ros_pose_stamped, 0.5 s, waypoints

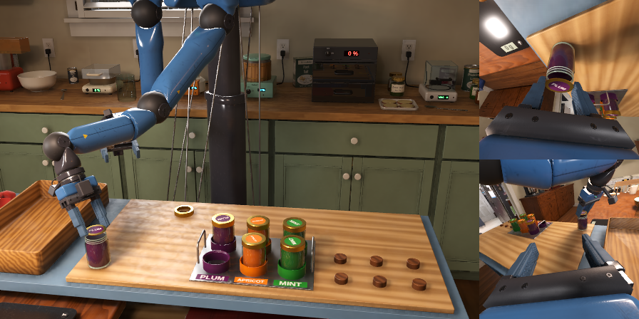R 429 158 184, 33 93 -17, 94 -33 0, 86. L 660 427 121, -7 52 -85, -99 -14 -1, 52. Base. Camera 1114 1539 731, -60 -71 -36, -76 65 -2
right_pose: {position: {x: 0.4285, y: 0.1578, z: 0.1836}, orientation: {x: -0.623, y: -0.444, z: -0.526, w: 0.372}}
right_gripper: {position: 0.0861}
left_pose: {position: {x: 0.6602, y: 0.4268, z: 0.1208}, orientation: {x: -0.727, y: 0.629, z: 0.206, w: 0.182}}
left_gripper: {position: 0.0520}
base: {forward: 0.0000, left: 0.0000, turn_left: 0.000}

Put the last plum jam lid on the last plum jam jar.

right_pose: {position: {x: 0.4285, y: 0.1579, z: 0.1836}, orientation: {x: -0.623, y: -0.443, z: -0.526, w: 0.372}}
left_pose: {position: {x: 0.6603, y: 0.4276, z: 0.1127}, orientation: {x: -0.727, y: 0.629, z: 0.205, w: 0.184}}
left_gripper: {position: 0.0781}
base: {forward: 0.0000, left: 0.0001, turn_left: 0.000}
